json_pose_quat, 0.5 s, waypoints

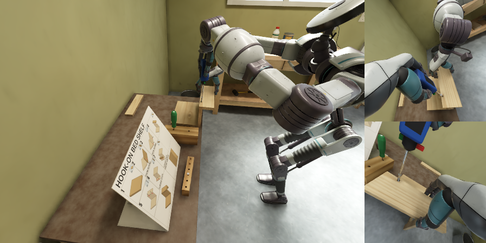R 683 -12 162, 0 2 -100, 100 -1 0, 78, tips 22 7 153, 30 106 155, 6 106 154. L 715 107 347, 3 2 -100, -28 96 1, 35, tips 21 -29 153, 30 -84 154, 6 -84 154. Base. Camera 718 1018 727, 9 -78 -62, -99 -13 1
{"right": {"position": [0.683, -0.012, 0.162], "rotation": [0.009, -0.711, -0.703, -0.007], "gripper": 0.078, "thumb": [0.022, 0.007, 0.153], "index": [0.030, 0.106, 0.155], "middle": [0.006, 0.106, 0.154]}, "left": {"position": [0.715, 0.107, 0.347], "rotation": [0.014, -0.139, 0.990, 0.007], "gripper": 0.035, "thumb": [0.021, -0.029, 0.153], "index": [0.030, -0.084, 0.154], "middle": [0.006, -0.084, 0.154]}, "base": [0.000, 0.000, 0.000]}

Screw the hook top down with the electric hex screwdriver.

{"right": {"position": [0.684, -0.011, 0.157], "rotation": [0.015, -0.711, -0.703, -0.001], "gripper": 0.063, "thumb": [0.026, 0.057, 0.144], "index": [0.030, 0.074, 0.150], "middle": [0.007, 0.088, 0.151]}, "left": {"position": [0.717, 0.107, 0.334], "rotation": [0.009, -0.138, 0.990, 0.010], "gripper": 0.019, "thumb": [0.027, -0.075, 0.135], "index": [0.029, -0.055, 0.143], "middle": [0.006, -0.071, 0.149]}}
